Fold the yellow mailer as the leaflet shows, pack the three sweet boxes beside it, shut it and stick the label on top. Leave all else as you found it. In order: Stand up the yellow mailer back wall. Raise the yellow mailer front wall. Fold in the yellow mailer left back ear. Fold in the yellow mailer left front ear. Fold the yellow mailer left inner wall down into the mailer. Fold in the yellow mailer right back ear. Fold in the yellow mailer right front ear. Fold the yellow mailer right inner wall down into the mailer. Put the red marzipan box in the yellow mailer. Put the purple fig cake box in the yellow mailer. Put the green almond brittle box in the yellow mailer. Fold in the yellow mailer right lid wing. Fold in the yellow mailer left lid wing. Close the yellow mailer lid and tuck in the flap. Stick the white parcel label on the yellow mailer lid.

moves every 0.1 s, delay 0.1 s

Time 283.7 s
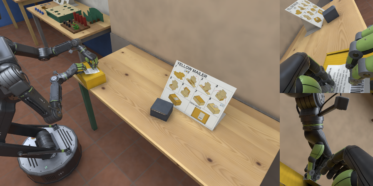C544 R389724549571547552538412528021t515526624i521562625m504562625r488563622l472564609e362734441 L404732562513598483409518538000t515456623i522449626m504452624r487449621l473447609e307710578

Rt500502499
R494497495t500503500m500501501
R488496491
R485494489t499503500
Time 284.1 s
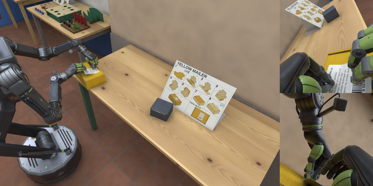C544 R388724548571547552538412528019t515528624i521562625m504562625r488563622l472565609e361734441 L404732562513598483409518538000t515456623i522449626m504452623r487449621l473447609e307710578

R488493489t500503500
R494491487
R500488484500499500500
R508490486497493502500
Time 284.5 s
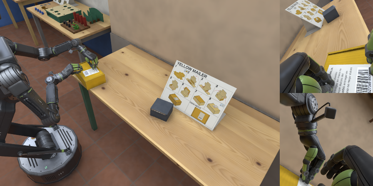C544 R384720542571547552538412528017t515531624i521562625m504563626r488563622l472565609e359735437 L404732562513598483409518538000t515456623i522449626m504452624r487449621l473447609e307710578

R514494489495487505500e531481474
R517495491494485507500
R517495492494485507500
R516497493494485506500
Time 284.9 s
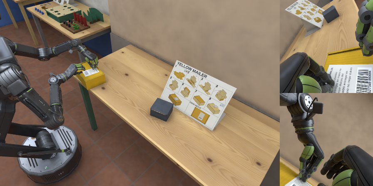C544 R390718538556557561538418542016t515531624i521562625m504563626r488563622l472565609e371728426 L404732562513598483409518538000t515456623i522449626m504452624r487449621l473447609e307710578

R516499494494484506500
R518501495494484507500
R517503497494485507500
R516504499494485507500e525461488
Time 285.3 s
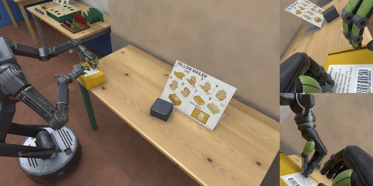C544 R397719536535567566534426558016t515531624i521562625m504563626r488563622l472565609e384713415 L404732562513598483409518538000t515456623i522449626m504452624r487449621l473447609e307710578

R515505500494485507500e530451494
R515507499494485507500e529447499
R514509499494486506500e522455502
R510512499496491504500e512476504
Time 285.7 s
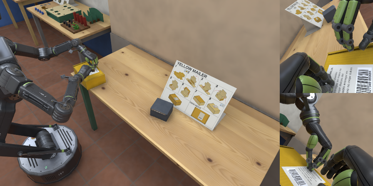C544 R403722536513575565526434571016t515531624i521562625m504563626r488563622l472565609e396693412 L404732562513598483409518538000t515456623i522449626m504452624r487449621l473447609e307710578

R504515499e503497503
R499514499e499506502
R498511500
R499507500
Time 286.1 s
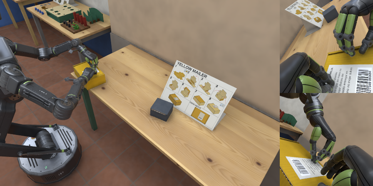C544 R404728536507577564524436573014t516534623i521562625m504563626r488563622l472565609e398688413 L404732562513598483409518538000t515456623i522449626m504452624r487449621l473447609e307710578

Rt499496502
R499503502t498493502
Rt498492503
Rt498490503
Rt498489503
Rt498488503
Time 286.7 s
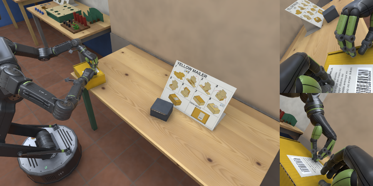C544 R404729536507577564524436573010t516537623i521562625m504563626r488563622l472565609e398689413 L404732562513598483409518538000t515456623i522449626m504452624r487449621l473447609e307710578

R499504501t497487503 L501502499
R499506501t497486503 L502502496
Rt497485502 L494503493500494502500
Rt497483502 L484503489500487503500
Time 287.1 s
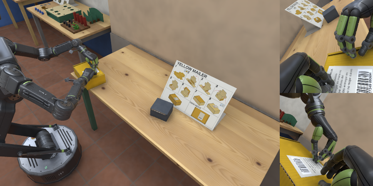C544 R404729536507576564523436573010t516537623i521562625m504563626r488563622l472565609e398689413 L405732561513598483409518537000t515456623i522449626m504452624r487449621l473447609e308710578

Rt497482503 L479503488500483504500
Rt496481503 L478503488500482505500
Rt496480503 L477503488500482505500
Rt496479503 L478503488500483504500i498510496
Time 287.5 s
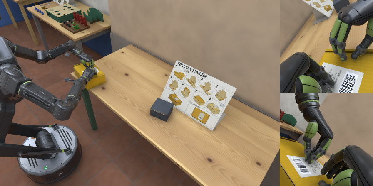C544 R404729536507576564523436573011t516536623i521562625m504563626r488563622l472565609e398689413 L397733556511599487402512513000t515455623i522449626m504451624r487449621l473447609e301716577

L478503488500483504500
Rt496478503 L479503487500483505500
Rt496477503 L490502486500486504500e501503494
L502502485499491502500e508495499
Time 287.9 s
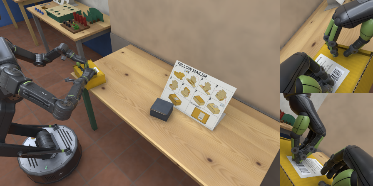C544 R404728536507576564523436573012t516535623i521562625m504563626r488563622l472565609e398689413 L389733550508599490401507489000t515456623i522449626m504451624r487449621l473447609e297721573

Rt496476503 L509502485499494501500e512495497
L511501487499494501500t501494498i499506498m500500501
Rt496475503 L514501497t502491496i499508497m500501500
L519501509t502487495i499510496m501502500
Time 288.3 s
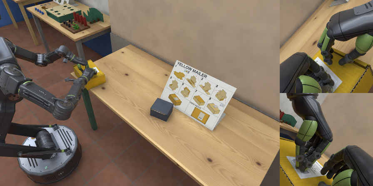C544 R404728536507576565523436573013t515534623i521562625m504563626r488563622l472565609e398689414 L394733545507599490402505480000t515457623i521449626m504452623r487449621l473447609e303719571

L521500516t502486494
Rt495475503 L521500517
Rt495474503 L521500517
L521500517
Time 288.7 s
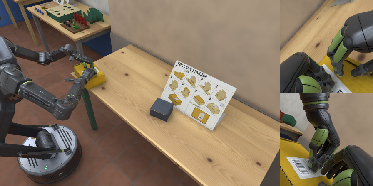C544 R404728536507576565523436573013t515534624i521562625m504563626r488563622l472565609e398689414 L402733551507599490402505480000t515456623i522449626m505453623r487449621l473447609e308716571

L522500518500500500500
L520500518
Rt496473502 L509500517
L496501517
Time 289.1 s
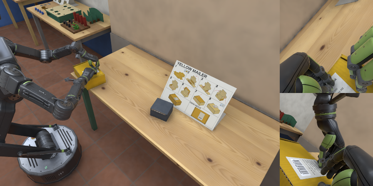C544 R404728536507576565523436573013t515534624i521562625m504563626r488563622l472565609e398689413 L410733558507599490402505480000t515456623i522449626m505453624r487449621l473447609e313711571

L489501517
R498508500 L488500516m500502499
R499498500t495473501e505489502 L491491511
R499486499e509476501 L494479505i498510496
